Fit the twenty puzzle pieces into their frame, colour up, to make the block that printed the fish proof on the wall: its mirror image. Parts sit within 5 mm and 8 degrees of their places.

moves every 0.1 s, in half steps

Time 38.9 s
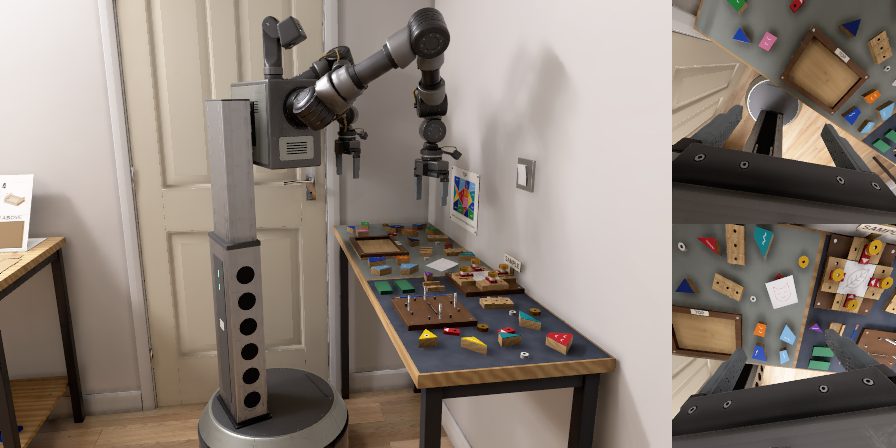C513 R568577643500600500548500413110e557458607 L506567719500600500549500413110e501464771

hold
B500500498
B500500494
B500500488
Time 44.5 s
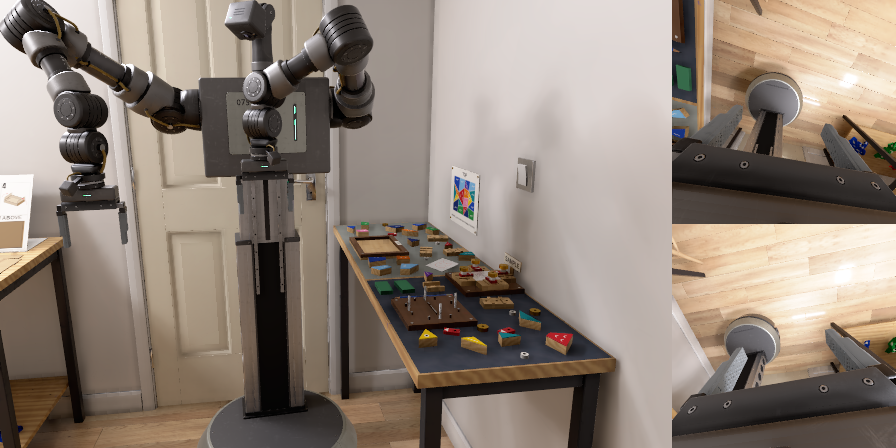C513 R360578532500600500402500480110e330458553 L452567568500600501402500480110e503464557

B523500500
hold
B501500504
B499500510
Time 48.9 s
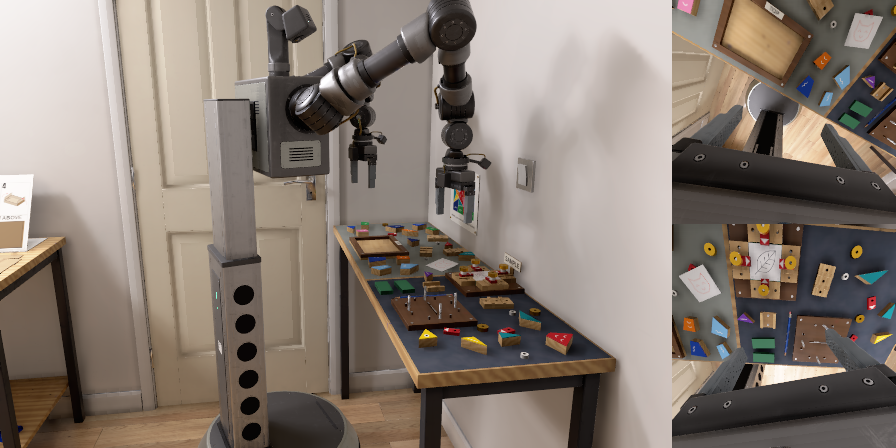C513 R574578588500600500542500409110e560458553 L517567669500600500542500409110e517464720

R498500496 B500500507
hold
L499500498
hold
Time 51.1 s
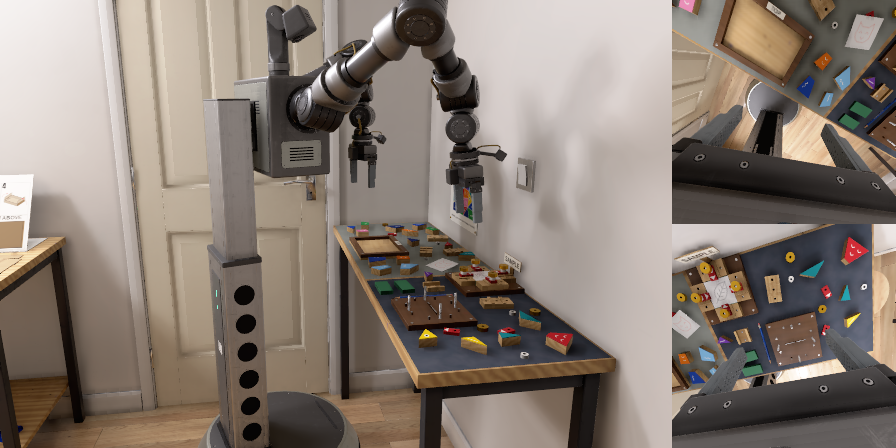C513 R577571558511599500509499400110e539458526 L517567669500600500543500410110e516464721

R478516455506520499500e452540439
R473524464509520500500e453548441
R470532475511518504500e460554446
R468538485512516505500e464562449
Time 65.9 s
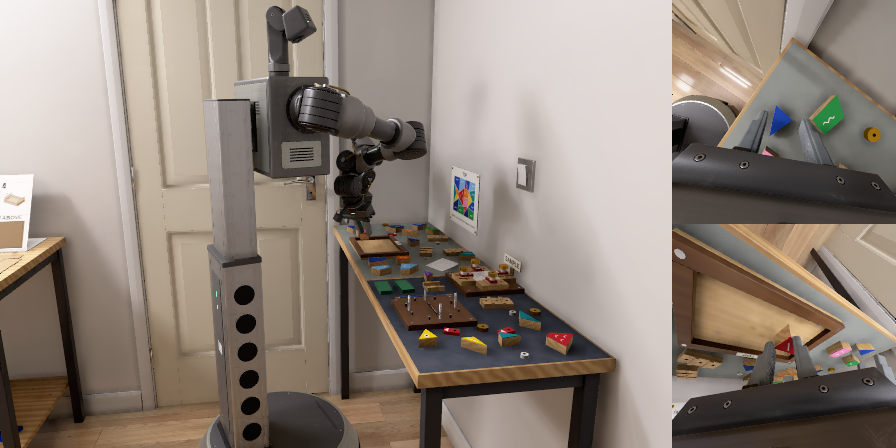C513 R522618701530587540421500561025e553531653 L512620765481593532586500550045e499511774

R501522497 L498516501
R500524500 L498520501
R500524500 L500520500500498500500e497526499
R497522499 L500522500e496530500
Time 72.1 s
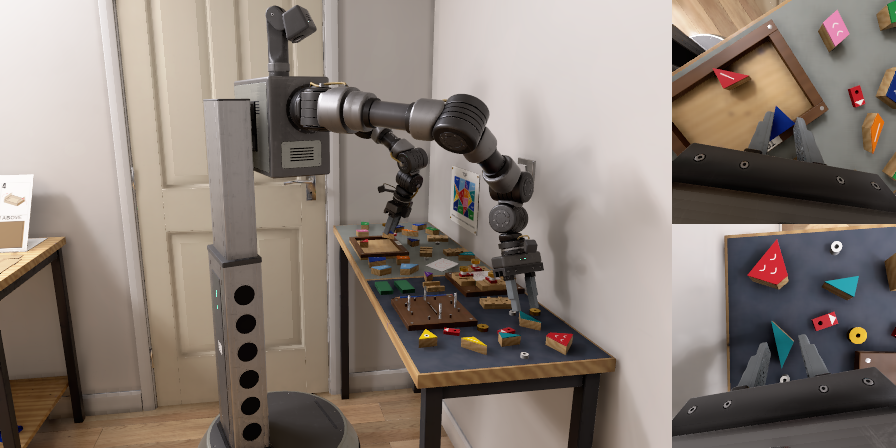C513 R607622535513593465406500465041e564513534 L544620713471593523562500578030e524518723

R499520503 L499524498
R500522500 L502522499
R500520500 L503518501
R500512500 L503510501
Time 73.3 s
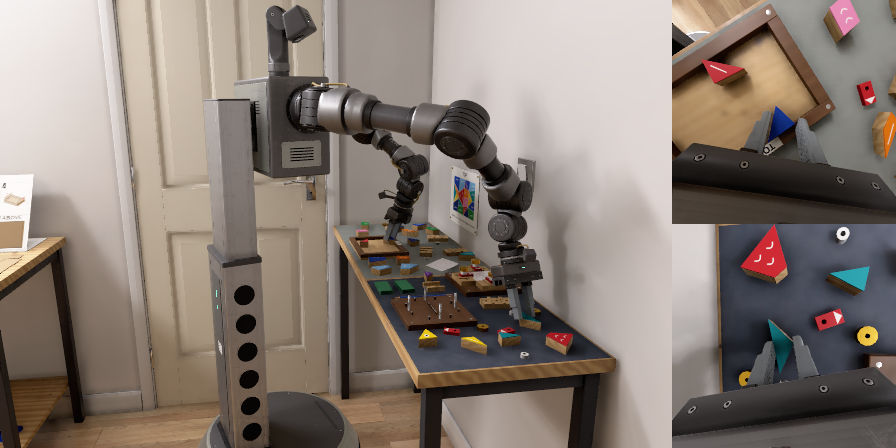C513 R607627535513593465406500465026e565516536 L545625713471593523562500578036e524522721

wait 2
R501496502 L498496501
R499480503 L498484501
R496462506500502500500 L497470504499504498520
R486444522500512500500 L486460518498514496500
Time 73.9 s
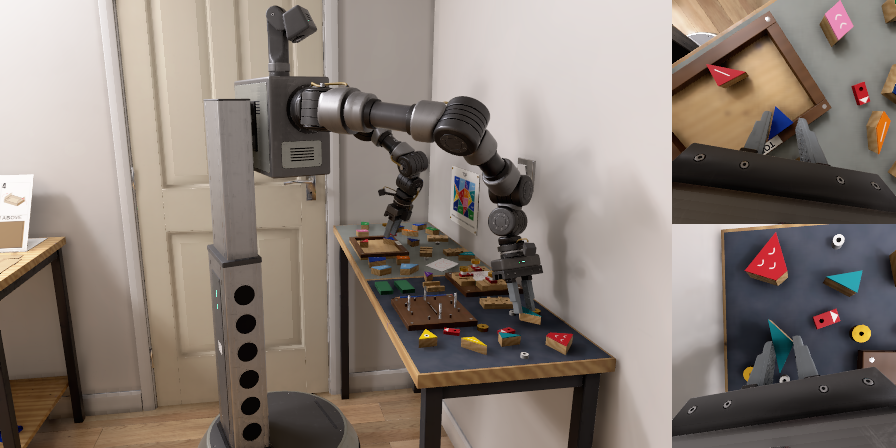C513 R607622536513593465406501466026e564514535 L544621713472593524564500577036e524520722

R477436543500524500500 L472460538496524496500
R465438569500530500500 L461472557495530494500
R457448588500534500500 L454484570493532495500
R451462600498536501500 L450492574491534495500
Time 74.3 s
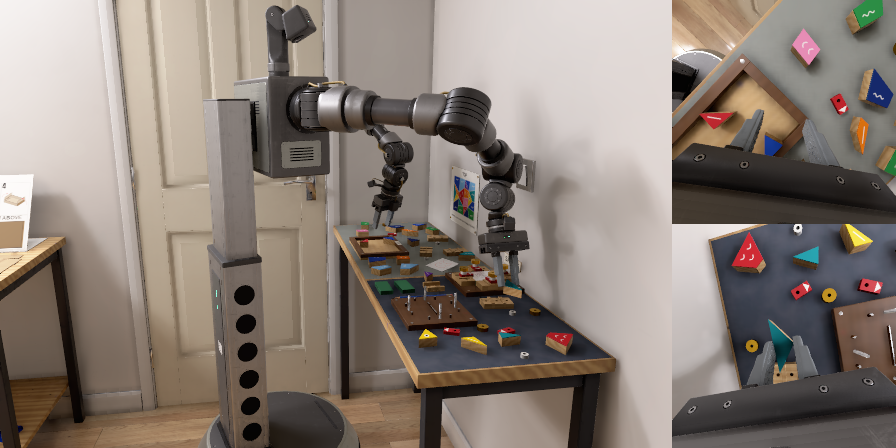C513 R600610551506593463401501487026e566509537 L536616725481595525579500562056e520511739

R448474603499536503500e539486566 L450496574491534495500
R447482604501536502500e541480578 L449502572491536495500e450490598
R447484604501538502500e542476584 L450506569492534497500e444504595
R444488608500538500500e536482587 L454514565492532497500e440514587
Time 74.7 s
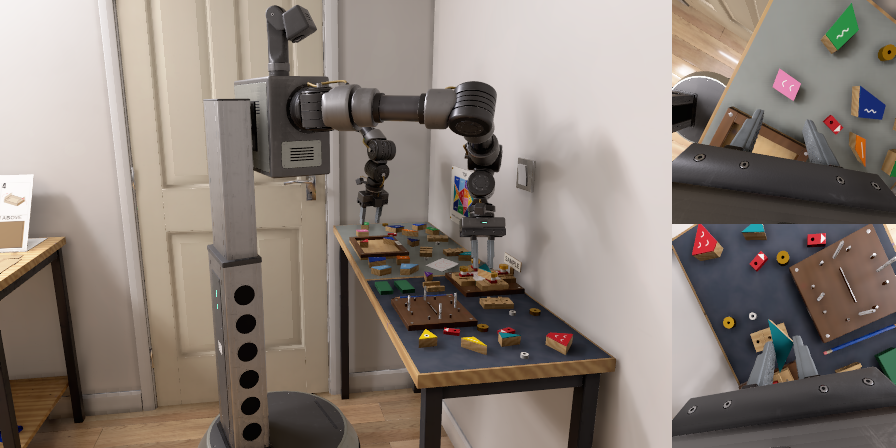C513 R589607572496593463401501513026e574506552 L526616739490597523591500540056e511508759

R444492608500536500500e532482591 L460520555492528497500e441522576
R446496607501536502500e526488590 L474524537495522498500e455526553
R448498606501538502500e524484589 L485524519497514499500
R447500604501538502500e517494585 L496514506
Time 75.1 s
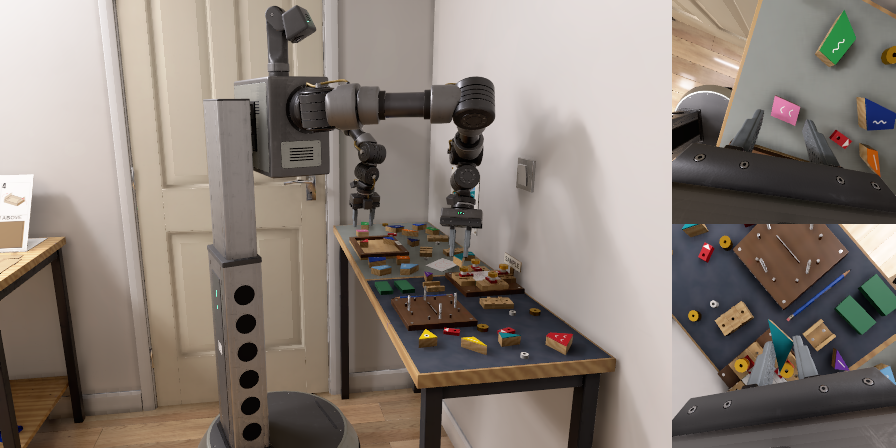C513 R578606594487593465407501538026e580503570 L521621746494598520596500527056e502513770

R447500604500536500500e515504580 L500506500500502500500
R445500605501536502500e508518570 L500500500
R444500608500538500500e506514575
R446500607500538500500e501502580
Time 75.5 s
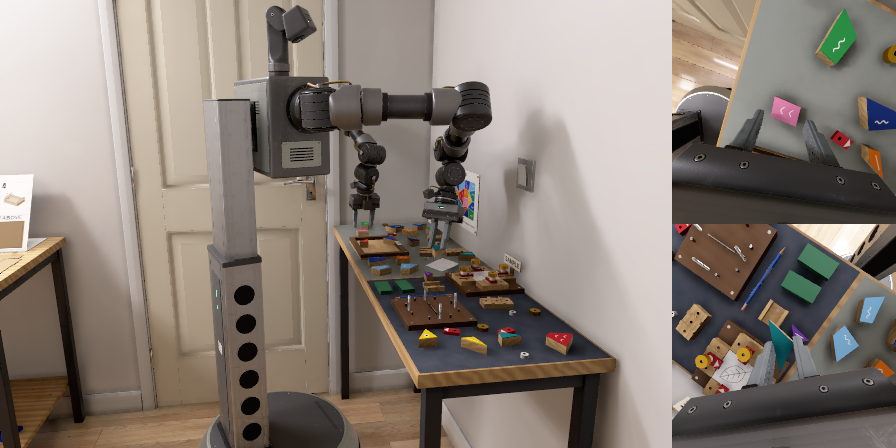C513 R567606615478593470420501560026e582505586 L521621746494598520596500527056e501513771

R448500606502536499500e498498577 L500500500
R448500606503536501500
R446502607501538502500
R446504607501538502500
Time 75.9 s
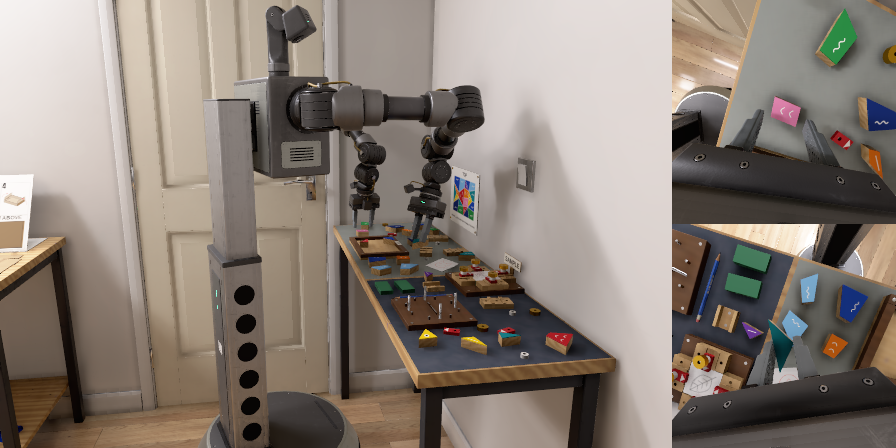C513 R557606637471593477438500579026e581506601 L521621746494598520596500527056e501513771

R446504607502536499500
R446506607502536499500
R446510607500536500500
R448514606500538500500
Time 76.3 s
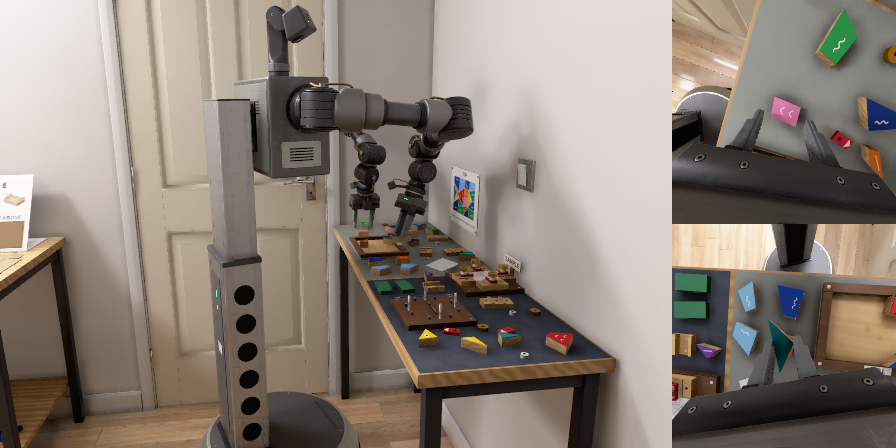C513 R546608659466593485460501592026e578513615 L521621746494598520596500527056e502513771

R448520603502536499500e475532562
R454526592502532499500
R462530577502528499500
R474534551500522500500
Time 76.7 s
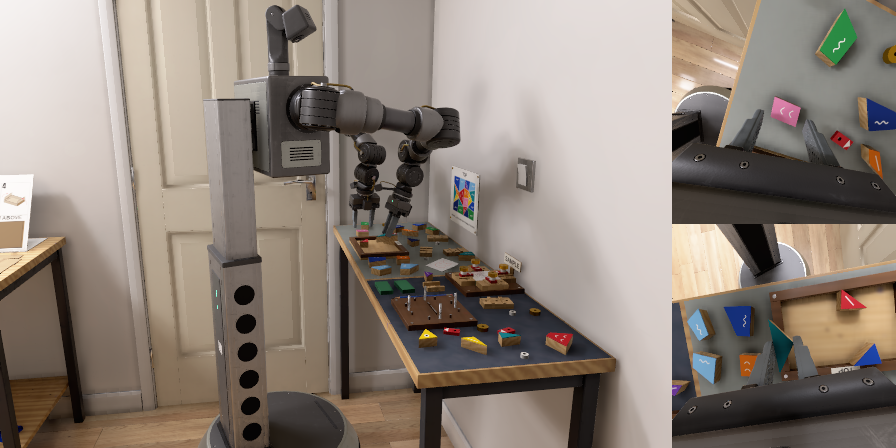C513 R537613677464593493482500598026e573520627 L521621746494598520596500527056e502513771

R485532528501516502500
R495522512
R501508502502504499500
hold
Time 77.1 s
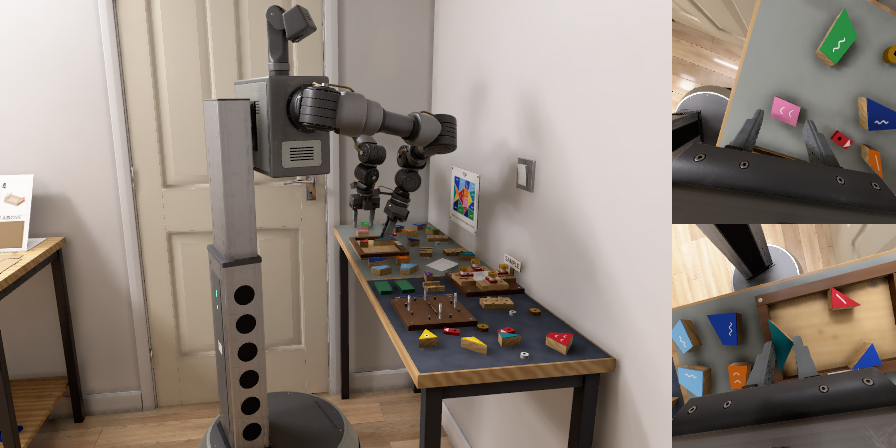C513 R536617679463593495487500599026e571524629 L521621746494598520596500527056e502513771

hold
hold
R497504499
R496510497499498503500
R498516496 L502506499
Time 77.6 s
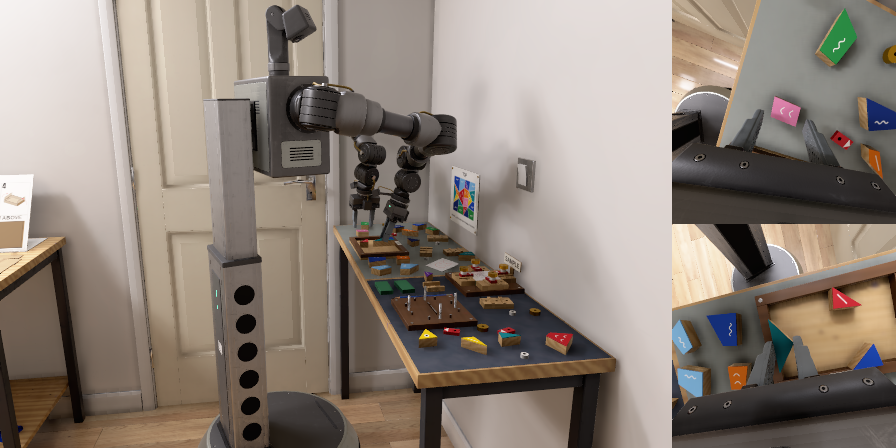C513 R536618679463593495487500599026e571525629 L521621746494598520596500527056e502513771

R499522498 L502512499498502501500
R500524500 L502518499
R500524500 L502520499e493528504
R501522497 L500522500e491532504
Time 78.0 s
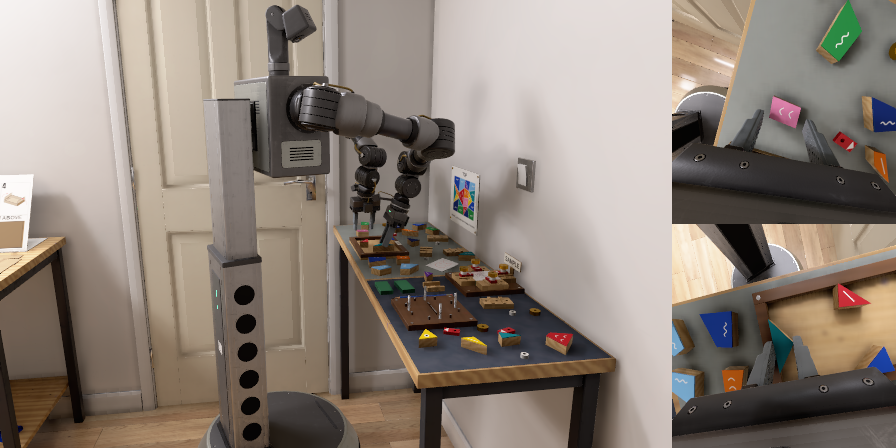C513 R536622679462592495486500599026e570528630 L522624746494598520596501526056e501516770

R500518496 L498518501e491528504
R500510496 L500512500
hold
hold
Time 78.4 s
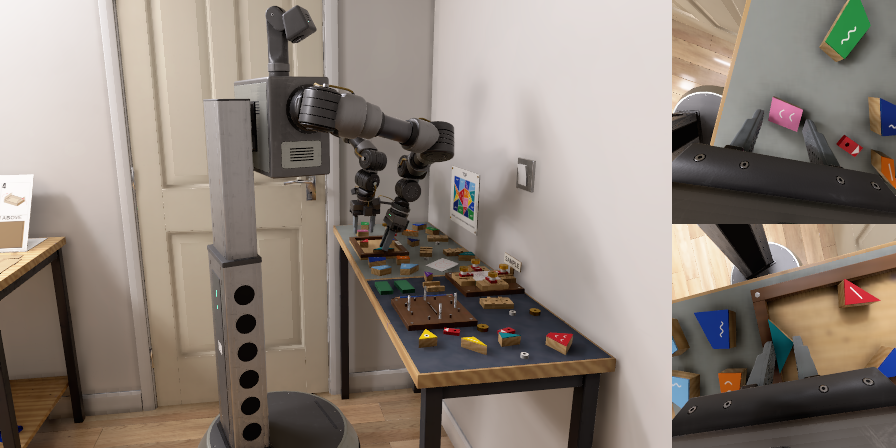C513 R536625678462592495486500599026e570530629 L522627746494598520596501526056e500520771

R500500500
R500500500500500500510 L498500501500500500480
R500500500500500500507
hold
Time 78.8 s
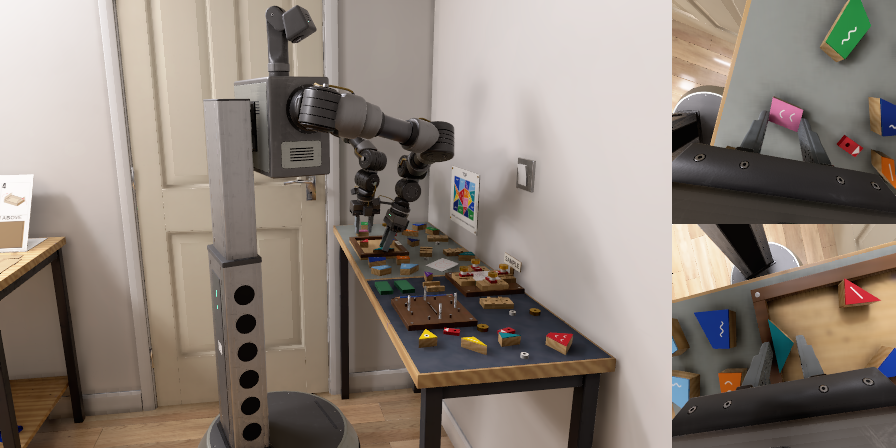C513 R536625678462593495486500599033e570530629 L522627746494598520596500526041e500520771

hold
R500500500
L500500500500500500494
R500490500 L500490500
R501472497499502498500 L501474497
R504456480501504497503 L502462495500492500500
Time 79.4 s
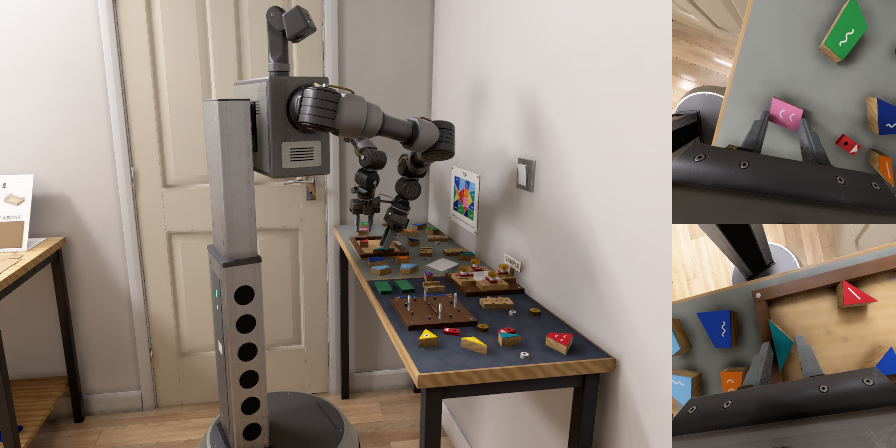C513 R536623678463593495487500599033e570528629 L522625746494598520597501526040e500518771

R507452452500508496500 L502462490502480499500
R515458421502512495500e540468413 L503466483500470500500
R520466401502514495500 L506468475500464500500
R523474388499516494500 L508472471500462500500
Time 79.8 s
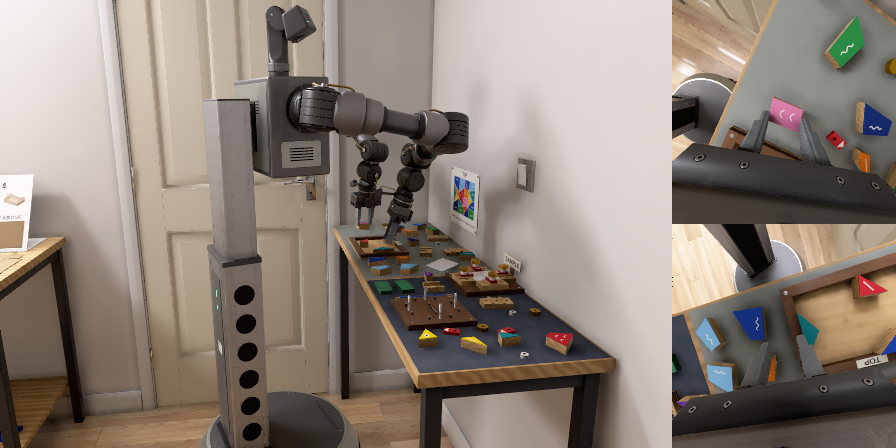C513 R538614665466594498494500600036e577522613 L522618743491598518590500544040e501515771

R523480384499516494500 L508478467500462500500e521486479
R521486385499516494500 L508484462500462500500e526484472
R522490387499514494500 L509486460500462500500e524484472
R523492384499514494500 L509490460500460500500e523494473
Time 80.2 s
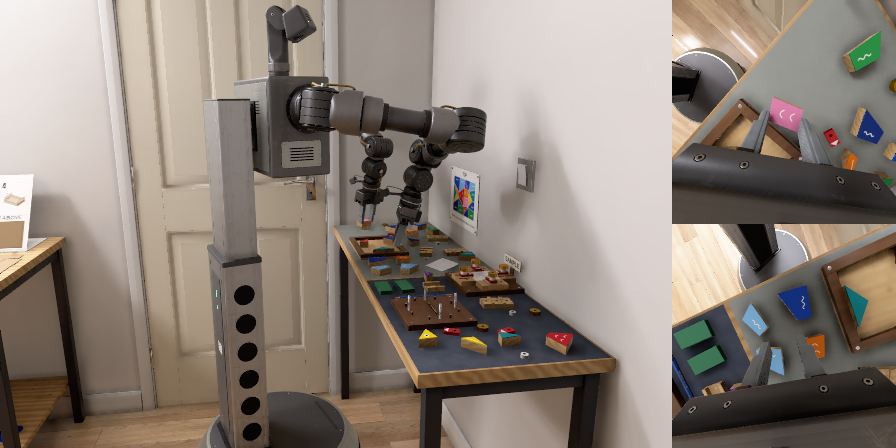C513 R543611641471596502505500600036e581519588 L524614736486598515575500566040e506512766

R522494382499516494500 L509494460500460500500
R522494382499516494500 L508496458500462500500
R523496384498516492500 L508498458500462500500e520496472
R523498384496516493500 L508500458500462500500e518494473
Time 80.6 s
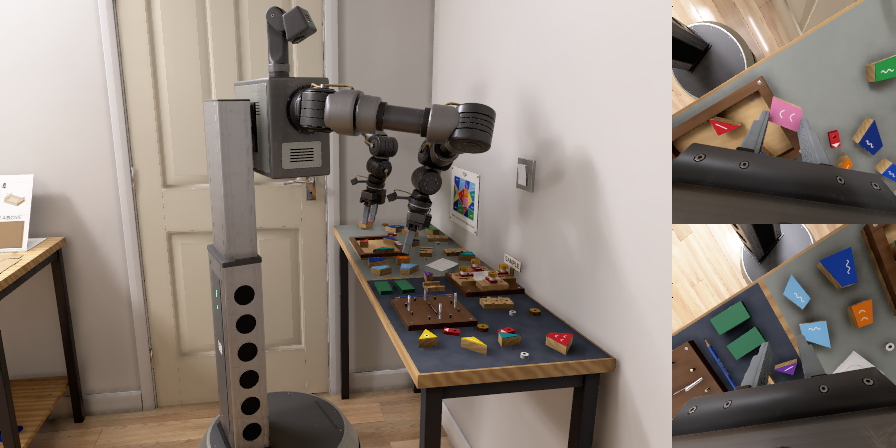C513 R548610617476597505517499599036e577517561 L526613727482598511554500584040e509512761

R521498385496516493500 L511498459500462500500e514496478
R523498384497516495500 L508500458500460500500
R524498386499514494500 L509500460500462500500
R523500384498514492500 L509502460500462500500e509508482
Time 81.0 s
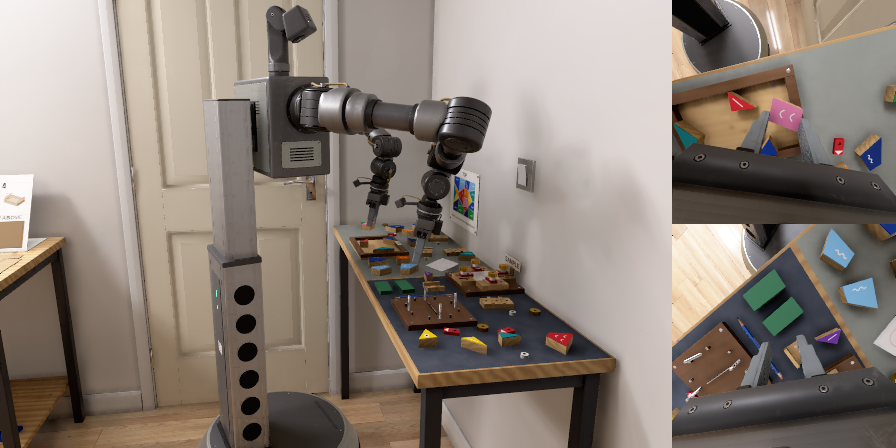C513 R552609594481598506528500596036e565513536 L528613719480598506529500596040e512513756

R523500384496516493500 L509502460500462500500e514498478
R522500382496516493500 L509502460500460500500e514498478
R522500382496516493500 L509504460499460498500e510510484
R523500384496516493500 L508506462499464498500e505516488
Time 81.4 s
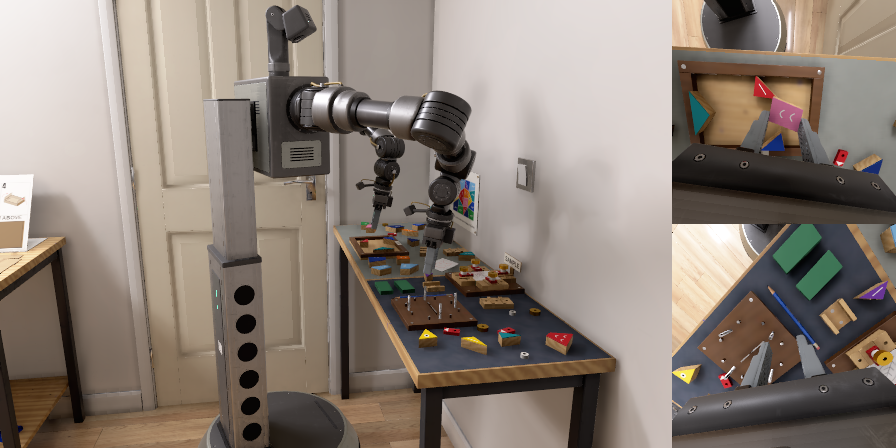C513 R557609570487599506538500593036e548510517 L530614711479598500502500600040e514513752

R523500384496516493500 L506512468500468500500
R524498386496516493500 L505512478500474500500
R523500384495516494500 L502514486500480500500
R525502383495516494500 L501510493499488498500
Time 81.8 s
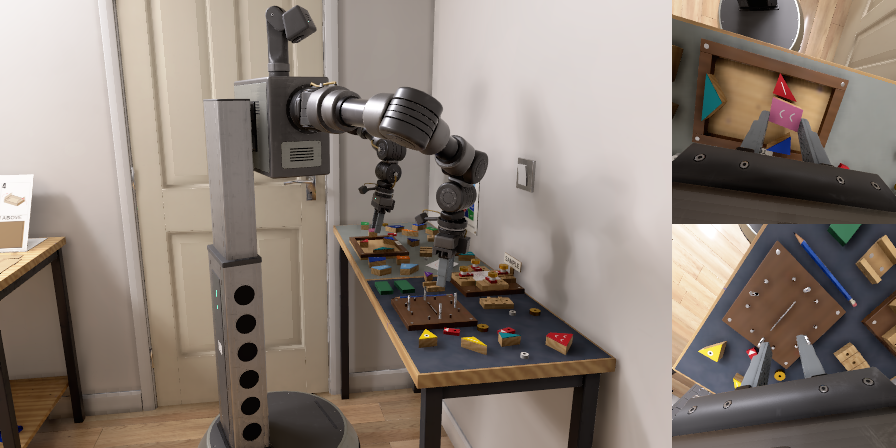C513 R561609546492600505548500588036e531509506 L531616706479598496482500598040e515517751

R523506384495516494500
R523510384496516493500 L501502502500498500500
R521518385495516494500e464502486 Le501504497
R519528395495516494500
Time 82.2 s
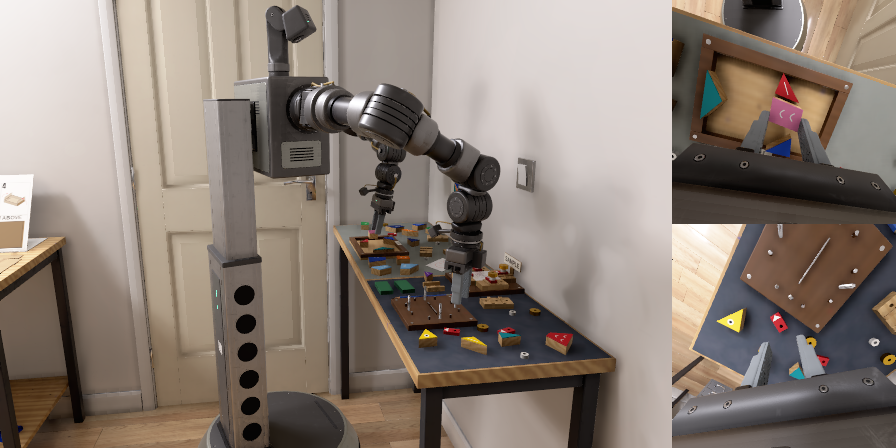C513 R566611522496600503558500582036e522508501 L531617705480598496480500598040e515518751

R519538412495514494500
R512544438496510496500
R509542464496508497500
R504530485
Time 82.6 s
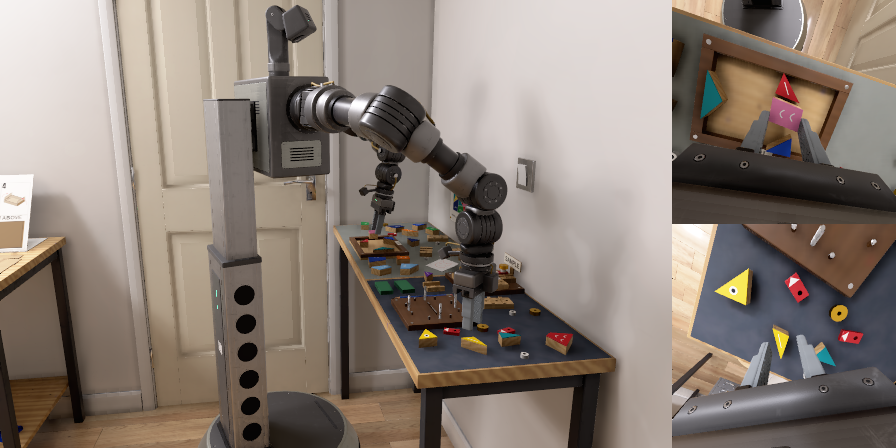C513 R569620508499600500564500577036e524509502 L531617705480598496480500598040e515519751

R501514497499502498500
hold
hold
hold
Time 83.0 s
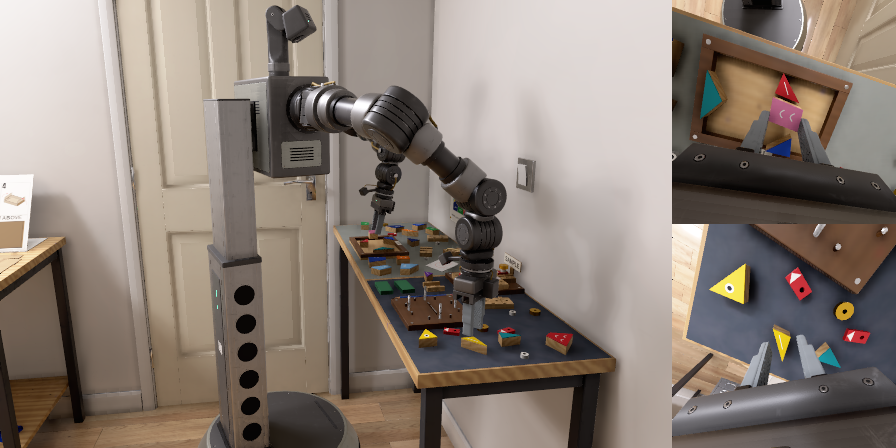C513 R569622508500600500565500576036e525509503 L531617705480598496480500598040e515519751

hold
hold
R503500501
hold
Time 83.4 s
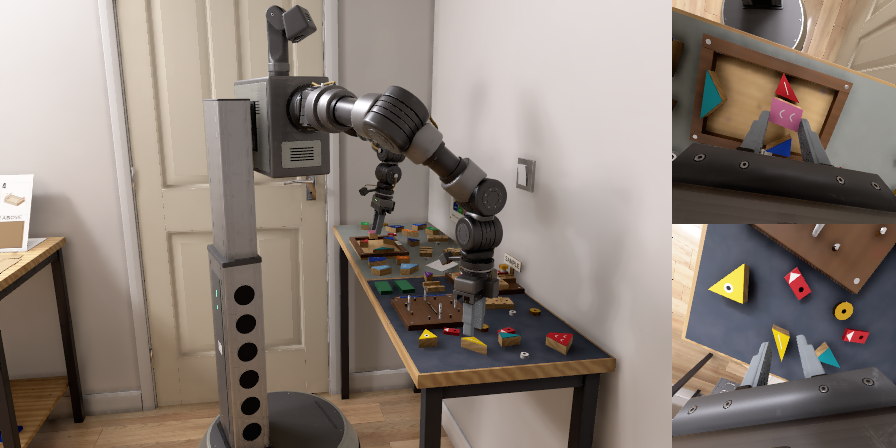C513 R569622508500600500565500576036e525509503 L531617705480598496480500598040e515519751

R501500502
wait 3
L500502500
L499508498
R497506499 L497516499
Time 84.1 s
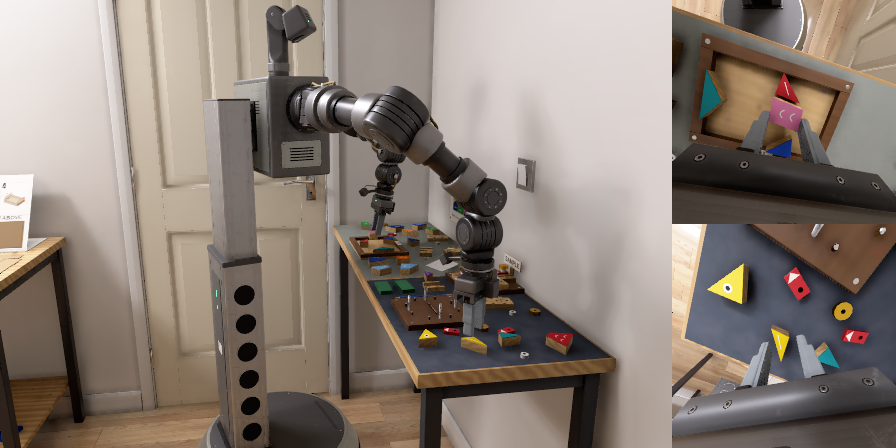C513 R569622508500600500565500576036e525509503 L531618705480598496480500598040e515519750

R493512499499502498500 L498522501
R495518498 L500524500
R496518500 L500524500
R500516500 L497522499
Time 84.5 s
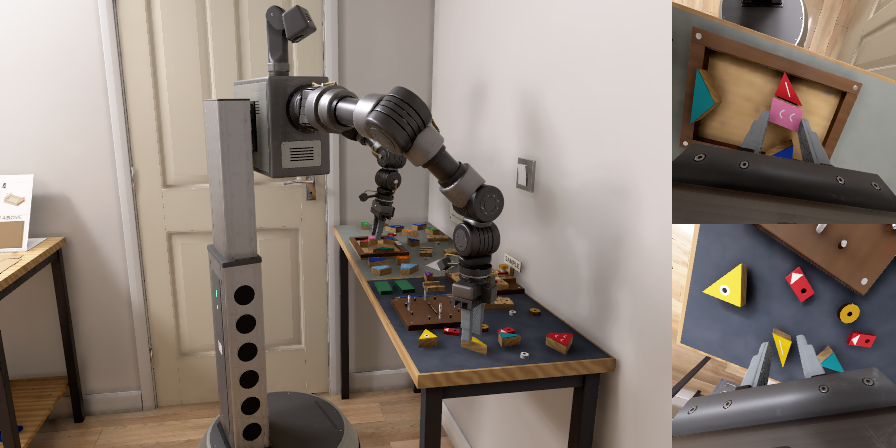C513 R568625508501600500566500576036e526509503 L531623705480598496480500598040e515522749

R500514500 L496518500
R500508500 L497510499
L498504501
hold
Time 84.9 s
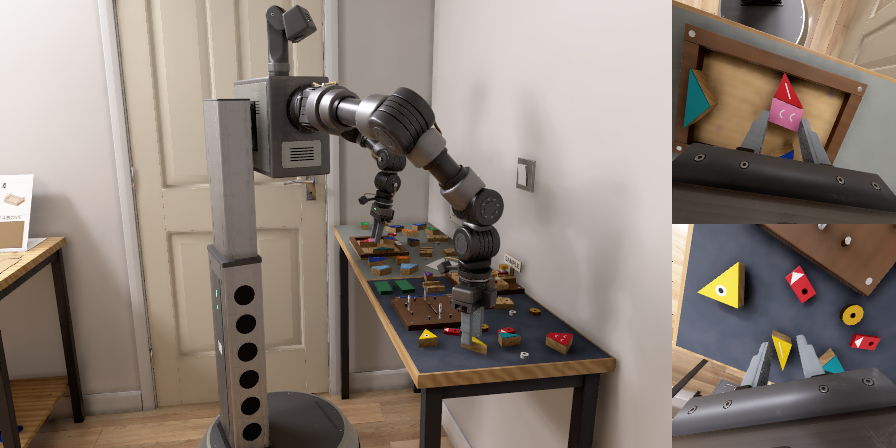C513 R568627508500600500566500575036e528510504 L530625705480598496480500598040e514524749

R500500500500500500480 L500500500498502501510
L500500500498502501507
hold
hold
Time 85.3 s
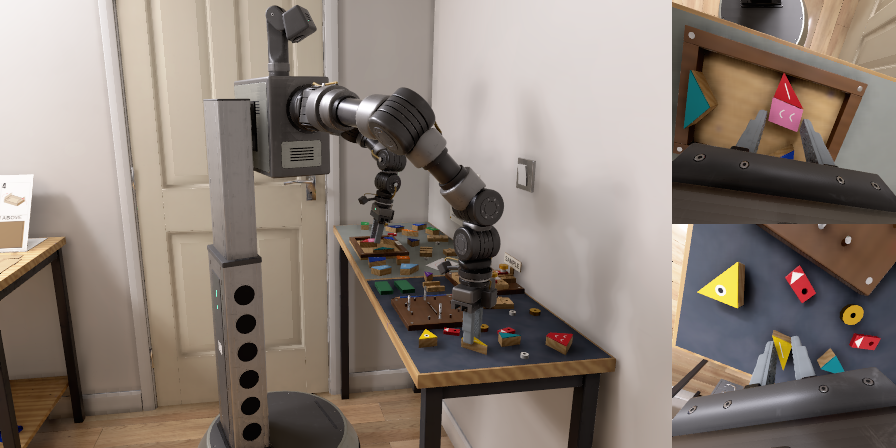C513 R568627508500600500566500575021e528510504 L530625705479598495481501598047e514524749

hold
hold
R498496501 L500496500
R498480501 L500480500500498500500
R500462504500502500500 L500462504500494500503
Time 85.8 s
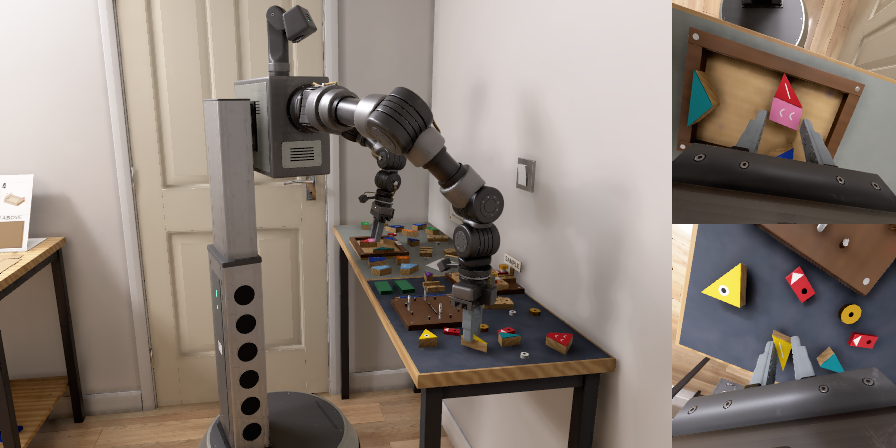C513 R568626508500600500566500575021e527510503 L530624705479598495480501598047e514523750

R500440518500508500500e471482486 L503444523500488504500
R498426537500514500500 L506440548498480510500
R499426565500518500500 L514448578496474511500
R500440589501520502500 L513468598495474512500
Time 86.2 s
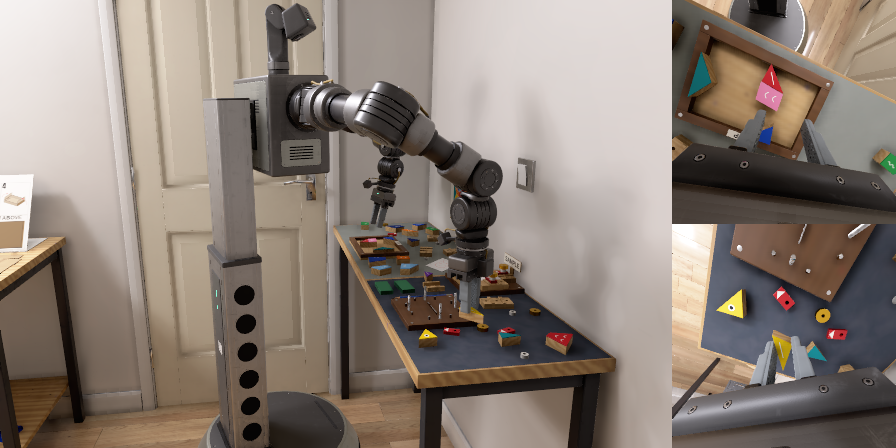C513 R568611517501600500573499568021e520506501 L532612716475596491466500594050e511516757

R498456608501520502500 L515482602495476512500
R498474617501520502500 L514494591496478511500
R495488616500520500500 L511498568497482508500
R493496617500520500500 L508500547498488505500
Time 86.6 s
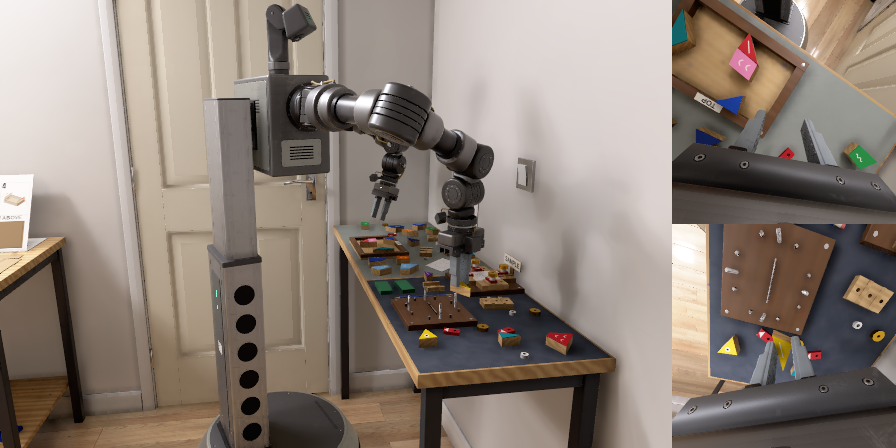C513 R568606540501600499582500557021e527507504 L535610733470594483453501588050e507514764

R491500618501522502500 L503500525499494503500
R490500619501522502500
R487500618502522499500
R484500617502520499500 L500500500
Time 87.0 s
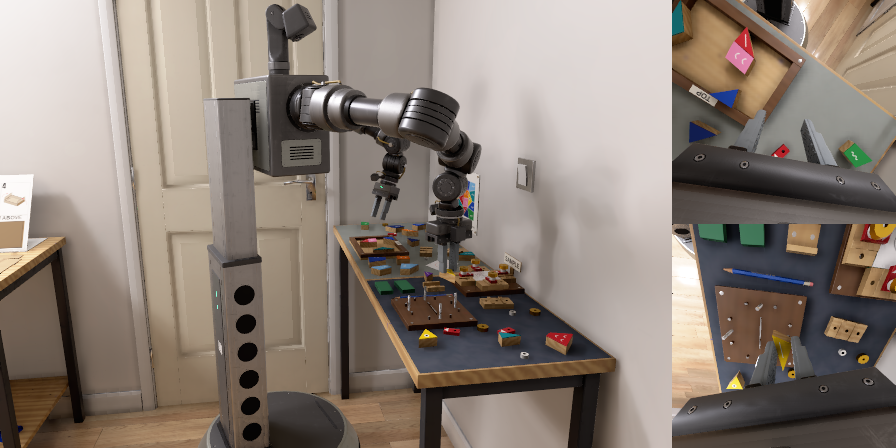C513 R565606564501600500590499544021e542509513 L535610735470594483451500587050e506514765

R484500617501522502500
R483500615501522502500
R481500616500522500500
R478500618500520500500e584518612
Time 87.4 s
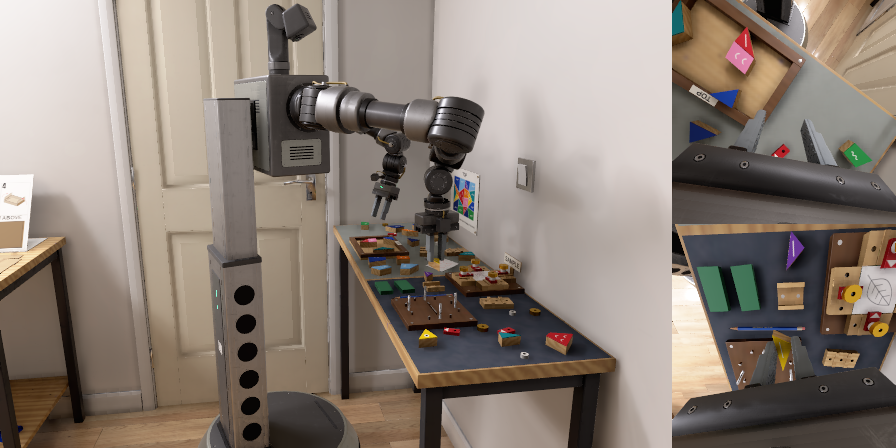C513 R563606585500600500595500532021e560513530 L535610735470594483451500587050e506514765

R476500619500522500500e584502626 Le500492500
R475500617500522500500e578486635
R474498615500522500500e566480643
R472500614501520502500e549492641
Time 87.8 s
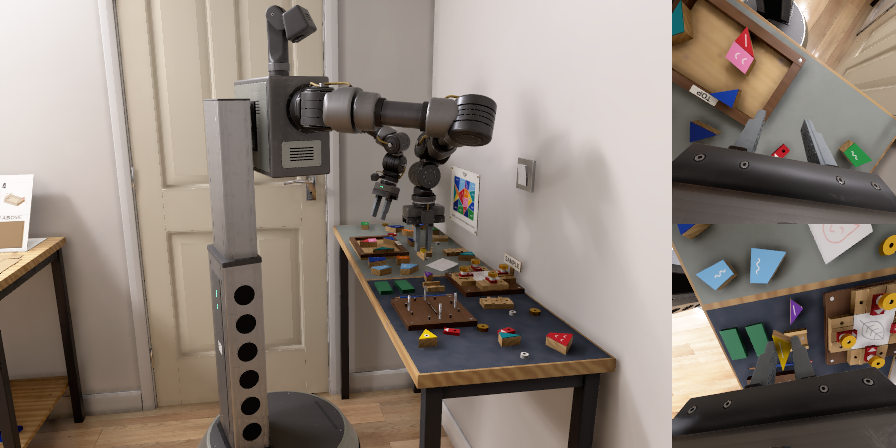C513 R557606612501600499599500516021e576512557 L535610735470594483451500587050e507513764

R471500613501522502500e534502637
R467500614502522499500e526492643
R466502613502522499500e514484647
R464502613500520500500
